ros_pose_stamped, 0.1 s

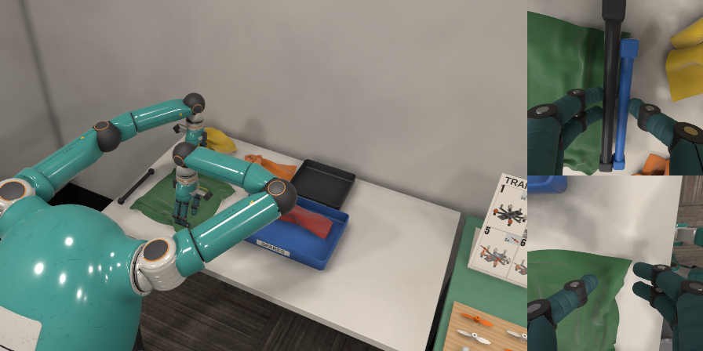R 385 -125 79, -1 0 -100, -100 1 1, 36, tips 0 -27 145, 12 27 147, -12 26 147. L 662 13 51, -1 -1 -100, 100 0 -1, 24, tips 0 22 146, 12 -19 147, -12 -20 147. Base. Camera -546 -745 1163, 71 29 -64, 42 -91 5
right_pose: {position: {x: 0.3853, y: -0.1251, z: 0.0788}, orientation: {x: 0.704, y: -0.710, z: -0.003, w: 0.005}}
right_gripper: {position: 0.0364}
right_thumb: {thumb_x: 0.0000, thumb_y: -0.0272, thumb_z: 0.1455}
right_index: {index_x: 0.0115, index_y: 0.0266, index_z: 0.1468}
right_middle: {middle_x: -0.0115, middle_y: 0.0262, middle_z: 0.1465}
left_pose: {position: {x: 0.6618, y: 0.0127, z: 0.0514}, orientation: {x: -0.707, y: -0.707, z: 0.005, w: 0.001}}
left_gripper: {position: 0.0238}
left_thumb: {thumb_x: 0.0000, thumb_y: 0.0215, thumb_z: 0.1457}
left_index: {index_x: 0.0115, index_y: -0.0192, index_z: 0.1469}
left_middle: {middle_x: -0.0115, middle_y: -0.0195, middle_z: 0.1469}
base: {forward: 0.0000, left: 0.0000, turn_left: 0.000}

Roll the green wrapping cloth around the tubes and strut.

right_pose: {position: {x: 0.3852, y: -0.1251, z: 0.0788}, orientation: {x: 0.704, y: -0.710, z: -0.003, w: 0.005}}
right_thumb: {thumb_x: 0.0000, thumb_y: -0.0276, thumb_z: 0.1452}
right_index: {index_x: 0.0115, index_y: 0.0263, index_z: 0.1467}
right_middle: {middle_x: -0.0115, middle_y: 0.0260, middle_z: 0.1466}
left_pose: {position: {x: 0.6518, y: 0.0105, z: 0.0529}, orientation: {x: -0.707, y: -0.707, z: 0.005, w: 0.001}}
left_gripper: {position: 0.0088}
left_thumb: {thumb_x: 0.0000, thumb_y: 0.0123, thumb_z: 0.1428}
left_index: {index_x: 0.0115, index_y: -0.0124, index_z: 0.1449}
left_middle: {middle_x: -0.0115, middle_y: -0.0122, middle_z: 0.1448}
base: {forward: 0.0000, left: -0.0002, turn_left: 0.000}
